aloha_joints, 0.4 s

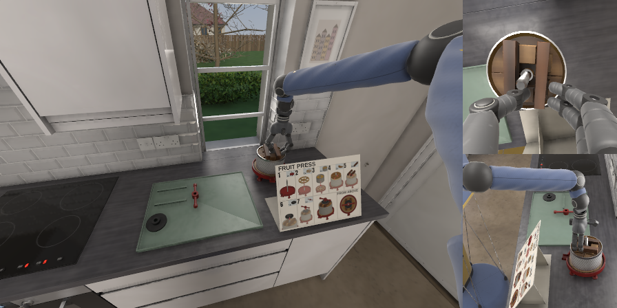R joints 115 27 -130 81 -68 25 -128, 910 -275 1103, 0 -3 -100, -2 -100 3, 32, tips 0 -29 177, 15 25 178, -15 25 178. Torso joints 793. Base. Camera 147 -7 1625, 81 -1 -58, -1 -100 0
[2.010, 0.480, -2.265, 1.410, -1.182, 0.433, -2.239, 0.21, 0.000, -0.029, 0.177, 0.015, 0.025, 0.178, -0.015, 0.025, 0.178, 0.793, 0.000, 0.000, 0.000]

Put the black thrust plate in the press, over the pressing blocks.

[2.053, 0.495, -2.220, 1.529, -1.212, 0.414, -2.148, 0.19, 0.000, -0.026, 0.177, 0.015, 0.026, 0.178, -0.015, 0.025, 0.178, 0.793, 0.000, 0.000, 0.000]
